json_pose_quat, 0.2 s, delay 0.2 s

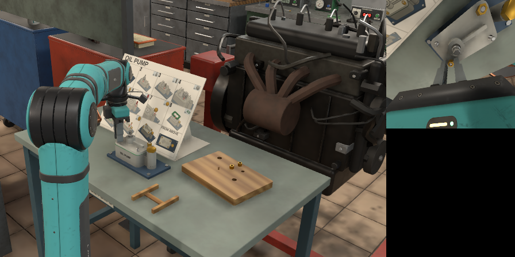R 514 439 922, 0 1 -100, -33 -95 -1, 17. Camera -257 -671 1583, 64 64 -42, 71 -70 4
{"arm": {"position": [0.514, 0.439, 0.922], "rotation": [0.003, -0.986, 0.165, -0.001], "gripper": 0.017}}

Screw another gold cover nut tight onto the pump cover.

{"arm": {"position": [0.513, 0.439, 0.922], "rotation": [0.003, -0.998, 0.059, 0.000], "gripper": 0.002}}
